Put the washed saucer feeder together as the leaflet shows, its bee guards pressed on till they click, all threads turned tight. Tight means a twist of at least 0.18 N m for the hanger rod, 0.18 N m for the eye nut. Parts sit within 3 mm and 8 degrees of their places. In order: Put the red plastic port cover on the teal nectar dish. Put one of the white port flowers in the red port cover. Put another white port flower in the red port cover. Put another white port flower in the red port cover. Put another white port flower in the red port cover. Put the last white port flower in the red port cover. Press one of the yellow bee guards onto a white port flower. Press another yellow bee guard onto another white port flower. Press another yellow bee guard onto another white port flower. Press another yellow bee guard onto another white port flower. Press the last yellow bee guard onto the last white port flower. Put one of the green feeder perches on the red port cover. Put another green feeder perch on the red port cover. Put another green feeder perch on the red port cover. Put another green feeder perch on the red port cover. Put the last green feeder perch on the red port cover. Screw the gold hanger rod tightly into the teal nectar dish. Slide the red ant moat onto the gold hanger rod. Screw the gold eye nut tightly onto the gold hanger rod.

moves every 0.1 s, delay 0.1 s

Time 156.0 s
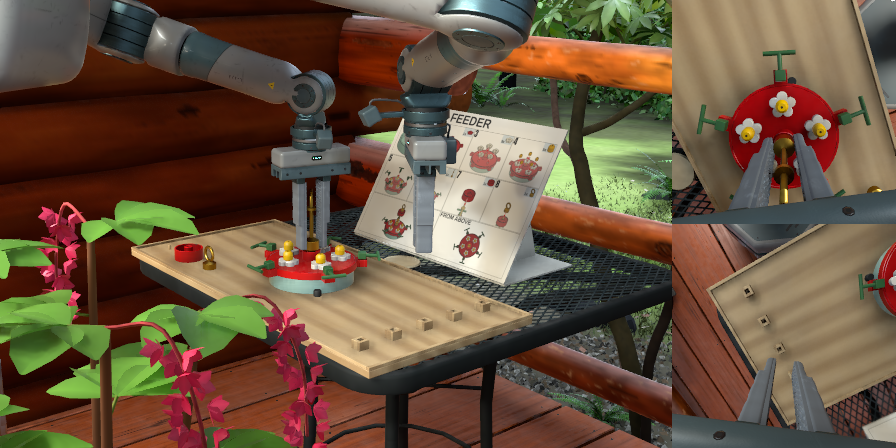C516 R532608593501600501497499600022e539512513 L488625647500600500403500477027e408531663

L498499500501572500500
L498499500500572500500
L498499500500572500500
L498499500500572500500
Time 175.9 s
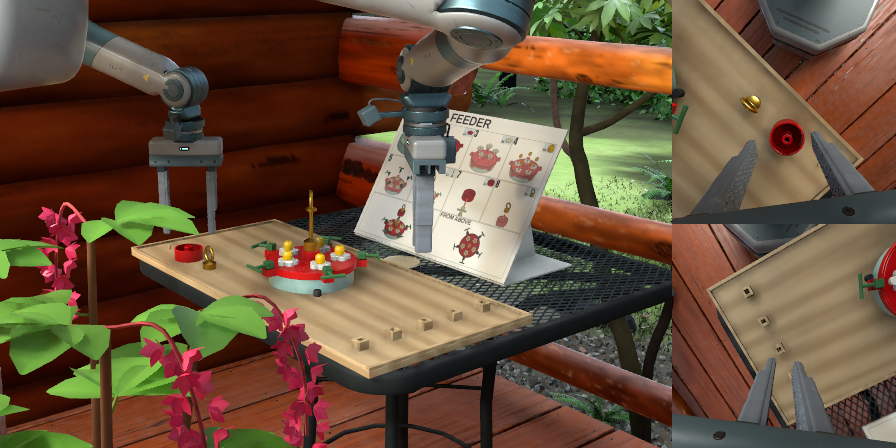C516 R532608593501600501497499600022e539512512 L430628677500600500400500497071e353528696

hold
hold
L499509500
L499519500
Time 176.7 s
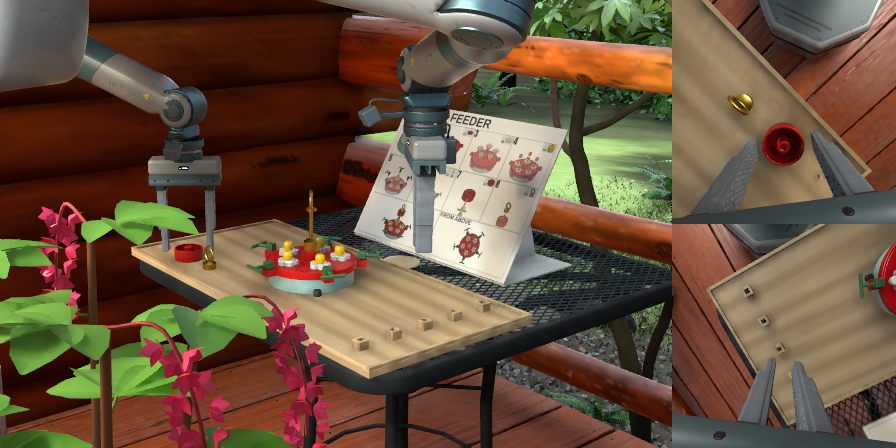C516 R532608593501600501497499600022e539512513 L429637677500600499400500496071e354532694

hold
hold
hold
L499497500
L500488500
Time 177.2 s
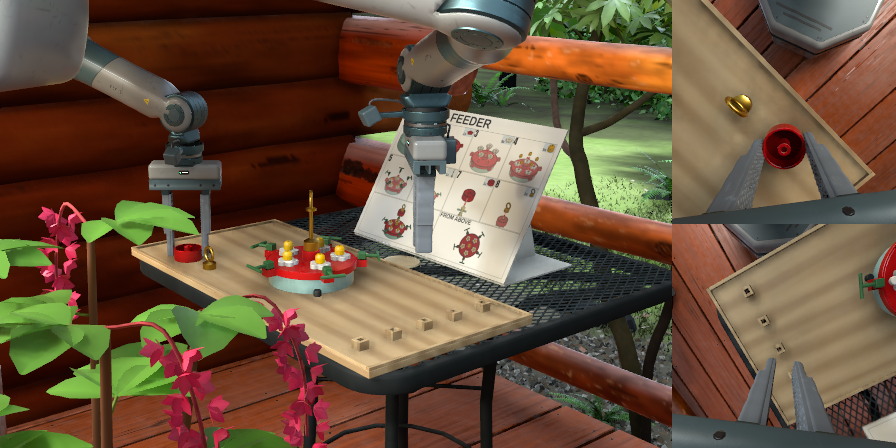C516 R532608593501600501497499600022e539512513 L430638677500600499400500496052e354534693

L502475499500498499500
L511461494500493499500
L521452488500485500500
L534453481500477501500
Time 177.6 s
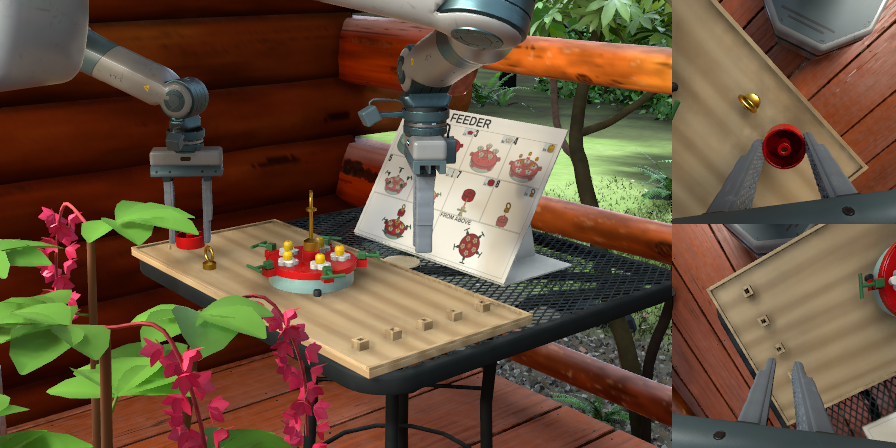C516 R532608593501600501497499600022e539512513 L432629677501600500400501492052e354530695

L545458476500471501500
L550464473500468500500
L552465472500466500500
L552465472500466500500
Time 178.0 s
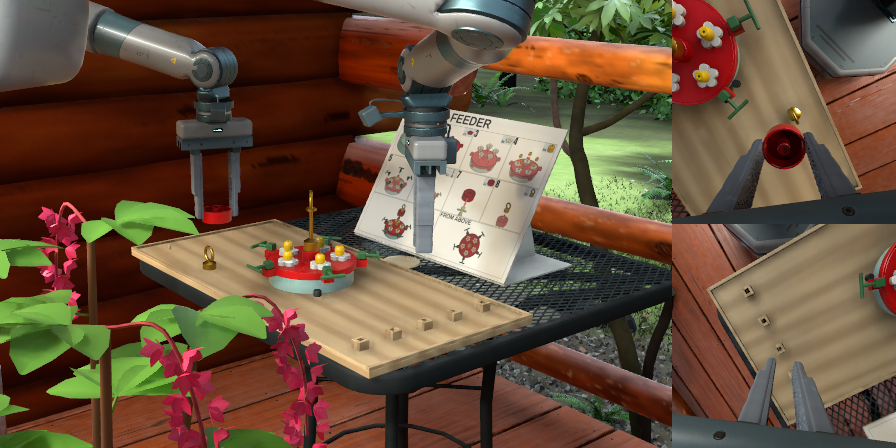C516 R532609593501600501497499600022e539512513 L447616669500600500408500460052e366526693

L552465471500466500500
L552466471501466499500
L552466472501466499500
L552466472501466499500
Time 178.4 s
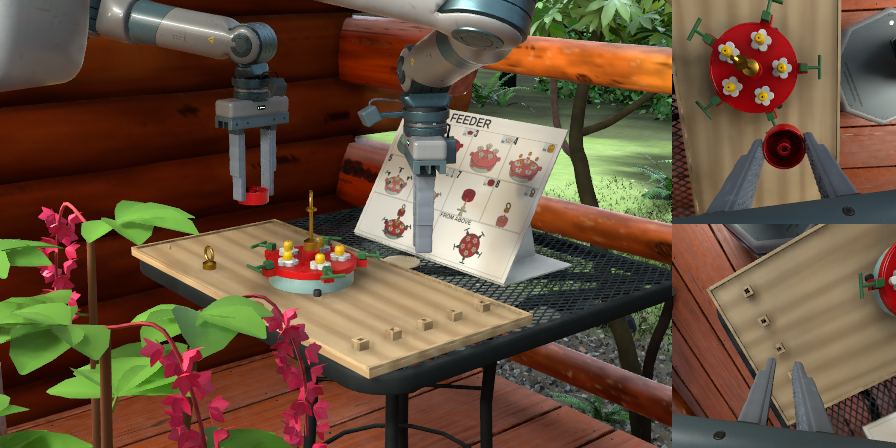C516 R532608593501600501497499600022e539512513 L465604660500600500431499427052e382524687

L550466472500467499500
L544470475500470500500
L538475479500475499500
L527486485500481500500
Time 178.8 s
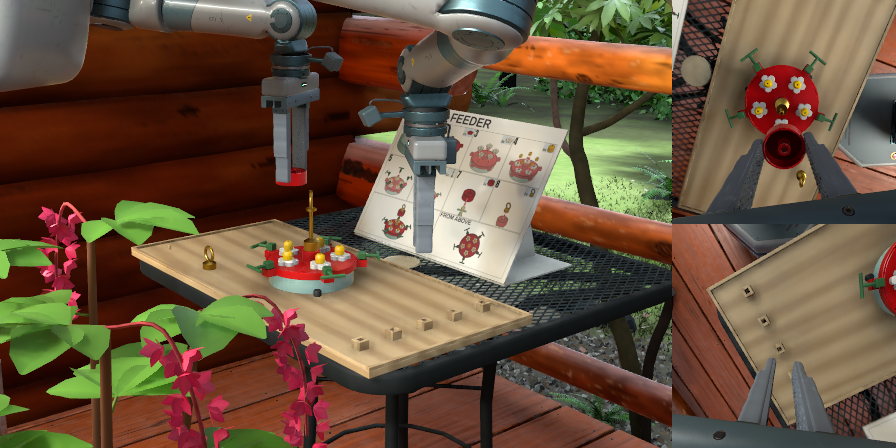C516 R532608593501600501497499600022e539512513 L481594651499600499463499407052e398520677

L519496489500487499500
L509504494
L503507497
L500505499
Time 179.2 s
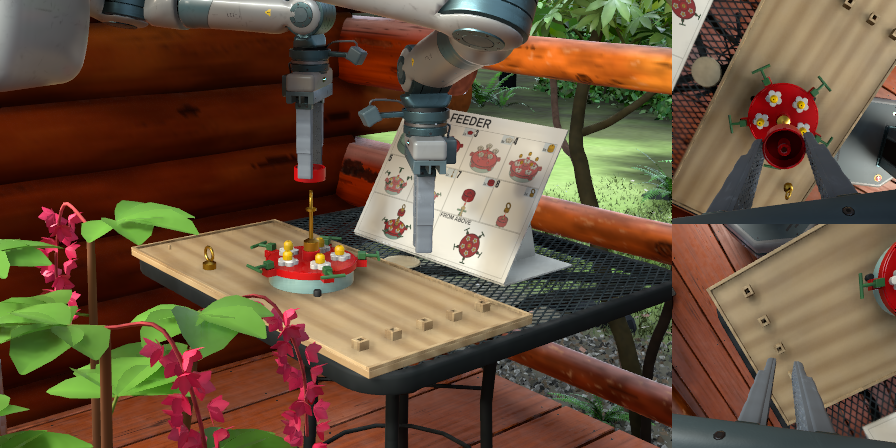C516 R532608593501600501497499600022e539512513 L488593648500600499477499403052e406519671

hold
L499500499
hold
hold
L499506500
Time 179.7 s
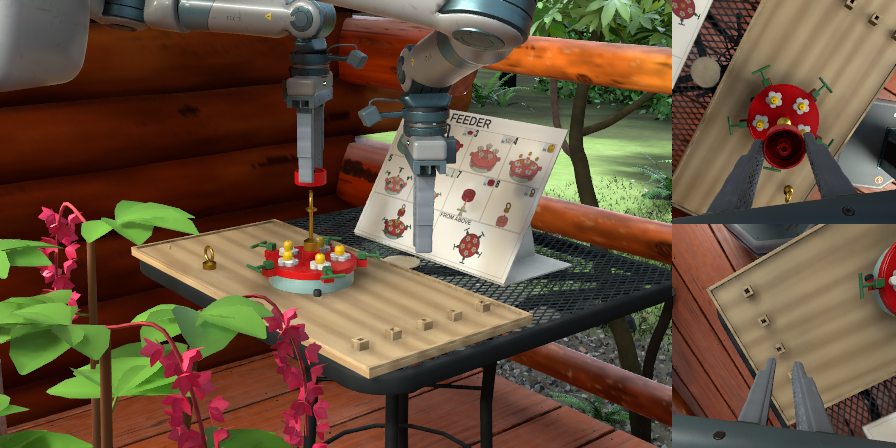C516 R532608593501600501497499600022e539512513 L488594647500600499477499403052e406519671

L499513500
L499520499
L498521499
L498521499
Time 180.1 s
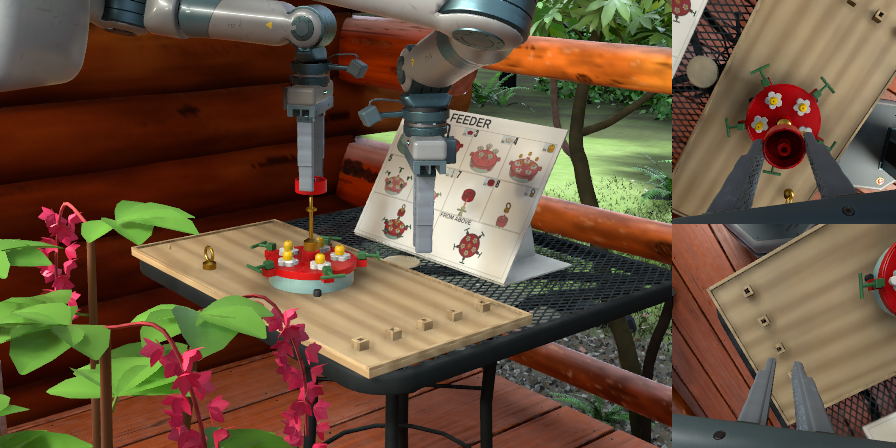C516 R532608593501600501497499600022e539512513 L488599648500600499477499403052e406521670

L498518499
L498513499
L499506500
hold
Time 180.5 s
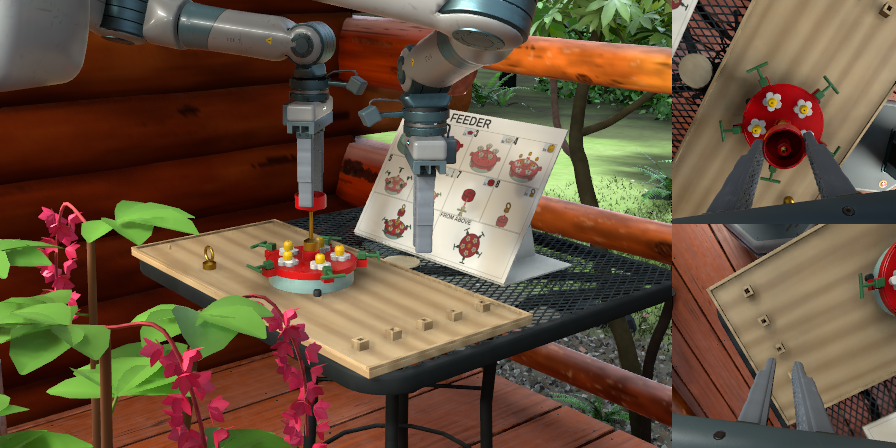C516 R532608593501600501497499600022e539512513 L488605647500600499477499403052e406525668

hold
hold
L499498499500500500512
hold
hold
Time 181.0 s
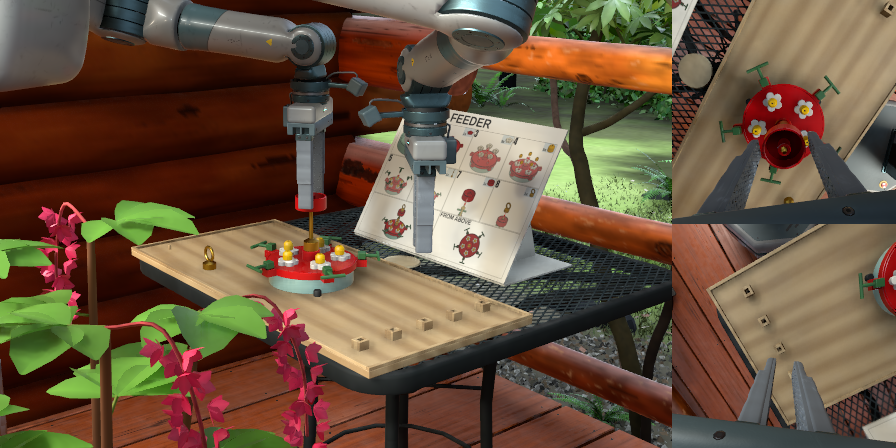C516 R532608593501600501497499600022e539512513 L488605647500600499477499403064e406525668

L498499500
L498497500
L498488500
L498476500
L495464501
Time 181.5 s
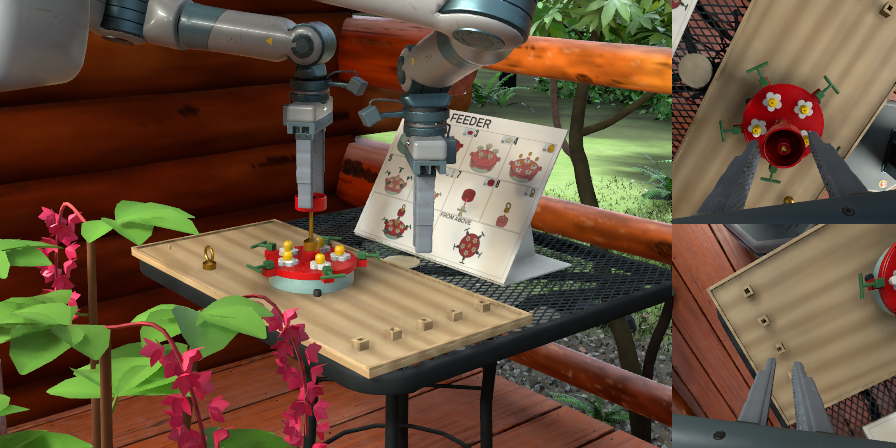C516 R532608593501600501497499600022e539512513 L488604647500600499477499403064e406525668

L490459502500497500497
L484469504500485500500
L478484507500472500500
L472501509500461501500e479513514
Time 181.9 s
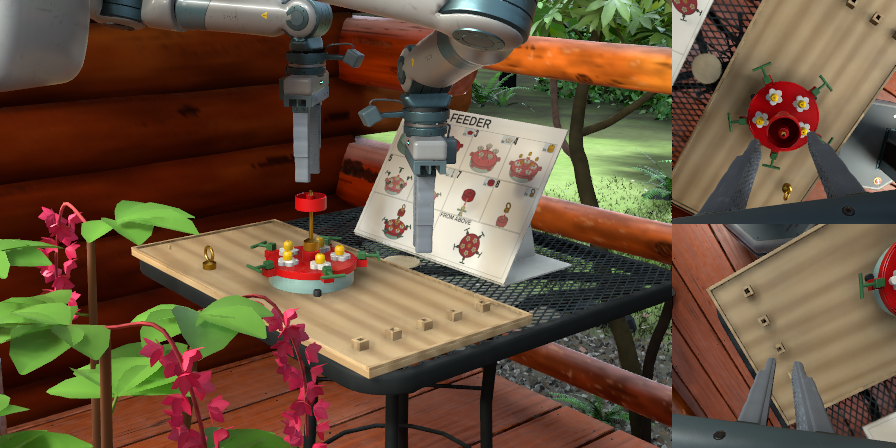C516 R532608593501600501497499600022e539512513 L486592648501600500482500402061e404519673

L468512511500457501495
L465520511500455501500
L463523511500454500500
L462524511500454500500
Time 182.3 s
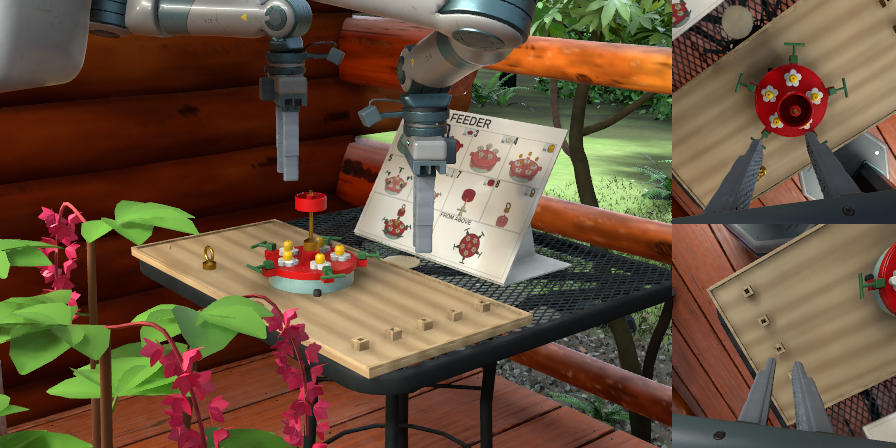C516 R532608593501600501497499600022e539512513 L475596652500600500534500406056e392526679

L462524511500454500495
L462524511500454500500
L462524512500453501497
L462524512500453501500
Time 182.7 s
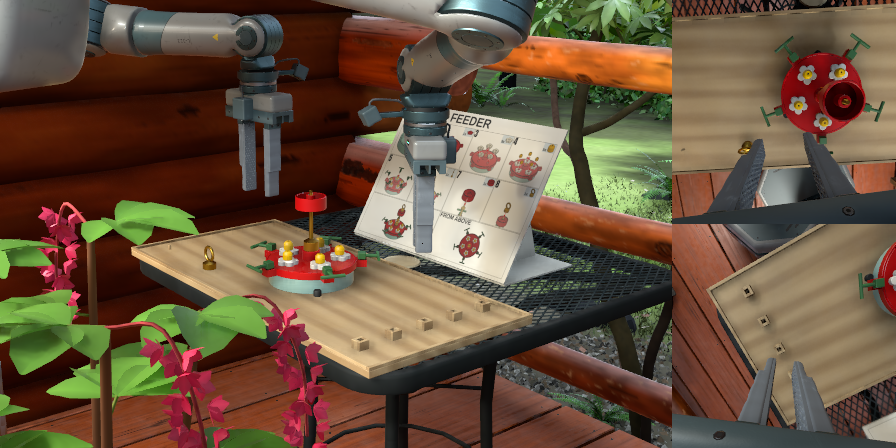C516 R532608593501600501497499600022e539512513 L464603655501600500573500432051e383533682

L462525512500454500500
L462525511500454500500
L463525511500455500496
L466527510500458500500
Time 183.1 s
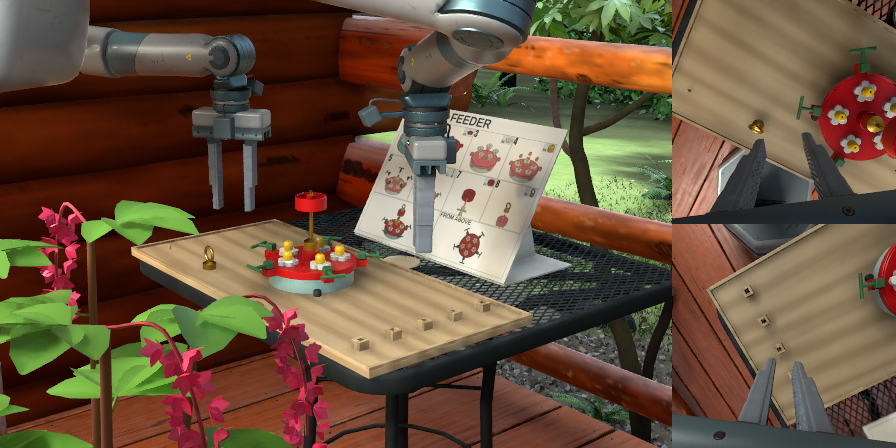C516 R532608593501600501497499600022e539512513 L452612659500600500598500480048e370542684

L471529509500463500500
L480528506500475500500
L488524504
L495516501
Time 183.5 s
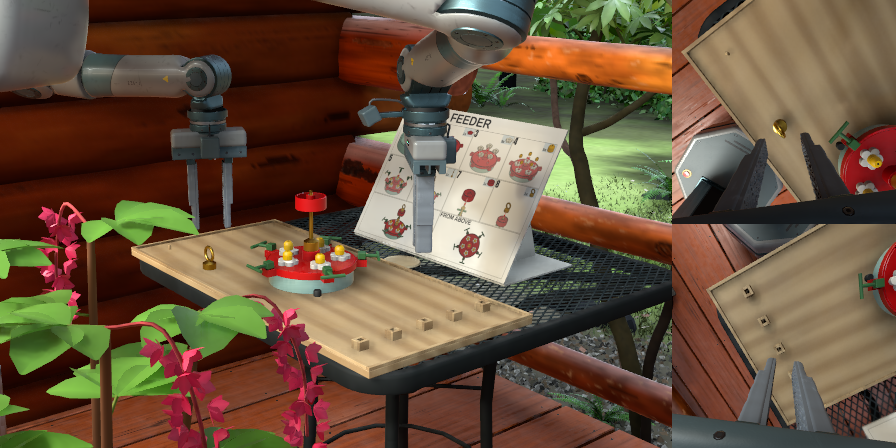C516 R532608593501600501497499600022e539512513 L442621662500600500597500523044e359551683

hold
L499502499500500500500
hold
hold
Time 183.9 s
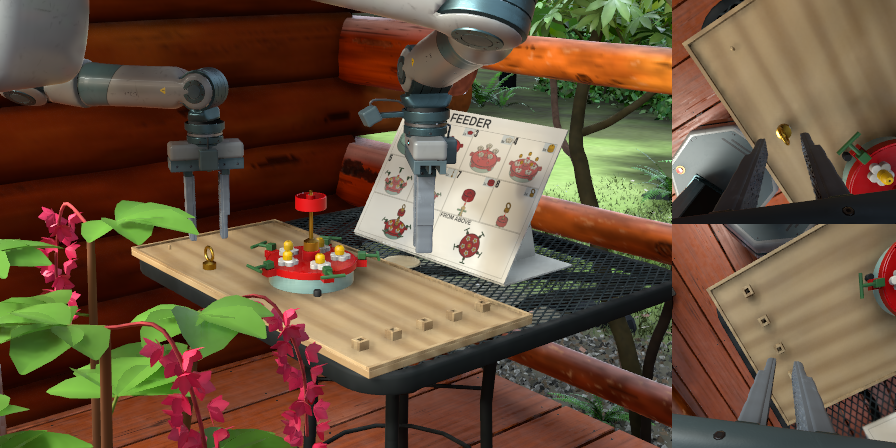C516 R532608593501600501497499600022e539512513 L441625663500600500596500527044e358553682

L499507500
L499516500500499500500
L499527500
L499532500
L499530499
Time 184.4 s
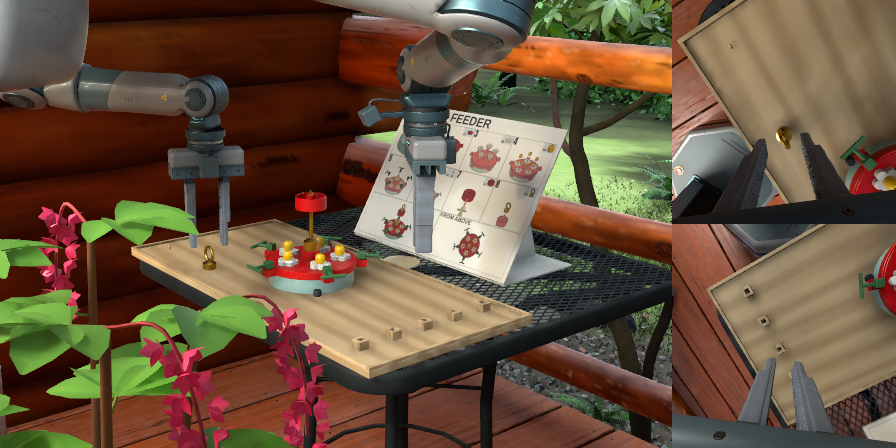C516 R532608593501600501497499600022e539512513 L441630663500600500596500528044e358555680

L499523499
L499513500
hold
hold
